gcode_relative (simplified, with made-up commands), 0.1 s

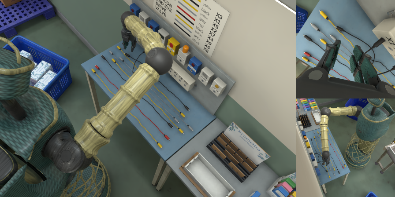R 820 70 1018, 3 0 -100, 24 -97 1, 36. Base. Camera -40 -597 2272, 43 24 -87, 58 -81 6

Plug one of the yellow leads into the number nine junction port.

G91 G1 X8.8 Y18.3 Z-3.6 A-0.3 B0.3 C9.9 S36.4
